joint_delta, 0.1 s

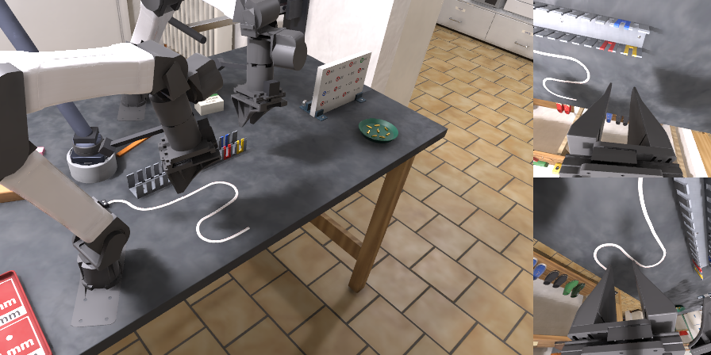R joints 42 -24 126 65 97 32, 196 -176 906, 25 6 -97, -16 99 2, 30. L joints 41 29 70 72 81 -18, 349 32 908, 1 -21 -98, 86 50 -10, 29. Camera 236 -794 1450, 16 75 -65, 99 -14 8

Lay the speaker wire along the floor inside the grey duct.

R591487535486523565497 L571566422500504451497
